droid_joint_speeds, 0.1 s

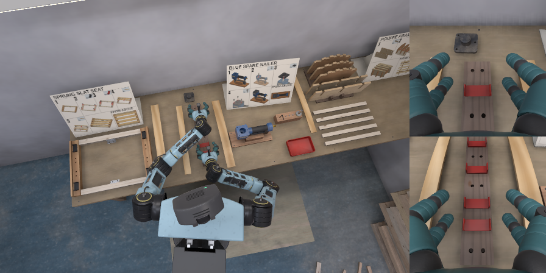R joints 25 26 -68 131 -11 -87 148, 415 -5 106, 76 20 -62, 25 -97 0, 70, tips 19 -43 131, 19 43 131, -19 43 131, -19 -43 131. L joints 41 2 -47 79 -15 -77 149, 656 60 115, 79 19 -58, 24 -97 0, 70, tips 19 43 131, 19 -43 131, -19 -43 131, -19 44 131. Torso joints 705. Base. Camera 46 -6 1400, 32 1 -95, 5 -100 1

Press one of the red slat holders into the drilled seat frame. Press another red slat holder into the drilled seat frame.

[0.00, 0.01, 0.00, 0.00, 0.01, 0.01, 0.00, 0.37, 0.000, 0.000, 0.000, 0.000, 0.000, 0.000, 0.000, 0.000, 0.000, 0.000, 0.000, 0.000, 0.01, -0.03, -0.01, -0.05, -0.02, -0.01, 0.01, 0.37, 0.000, 0.000, 0.000, 0.000, 0.000, 0.000, 0.000, 0.000, 0.000, 0.000, 0.000, 0.000, 0.000, 0.000, 0.000, 0.00]
